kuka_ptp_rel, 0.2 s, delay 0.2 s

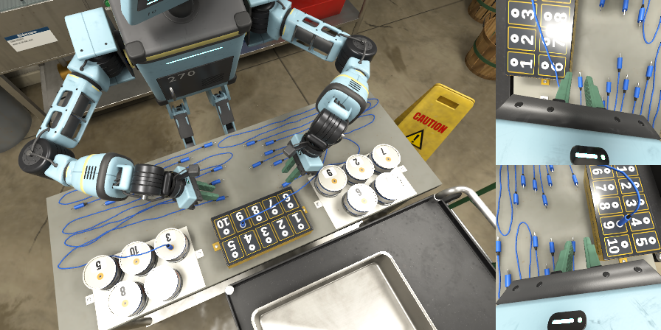R joints 97 45 -71 106 96 -61 140, 513 -90 102, 12 64 -76, 98 4 19, 22. L joints 106 42 -78 95 98 -75 134, 544 141 102, 6 -43 -90, -99 10 -11, 25. Torso joints 428. Base. Camera 825 -92 876, -41 15 -90, 37 93 -1

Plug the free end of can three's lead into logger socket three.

R: PTP_REL {A1 -3.40, A2 0.47, A3 0.52, A4 -0.69, A5 2.57, A6 3.69, A7 -1.42}
L: PTP_REL {A1 -2.53, A2 1.15, A3 0.42, A4 -0.14, A5 0.96, A6 2.74, A7 -0.05}
SET_torso({t1 -1.2})
